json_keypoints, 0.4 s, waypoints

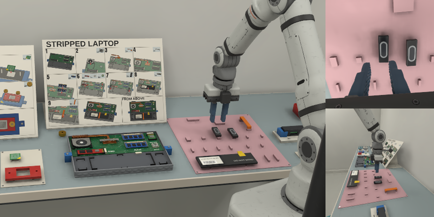R 562 -51 74, 0 0 -100, -25 -97 0, 28. Base. Camera -715 975 923, 75 -47 -46, -49 -87 8
{"arm": {"points": [562.7, -51.0, 194.4, 568.3, -27.5, 74.5, 556.4, -74.0, 74.4]}, "base": [0.0, 0.0, 0.000]}

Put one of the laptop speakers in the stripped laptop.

{"arm": {"points": [547.2, -111.8, 184.8, 552.8, -88.8, 64.7, 540.9, -135.3, 64.9]}, "base": [-0.1, 0.0, 0.000]}
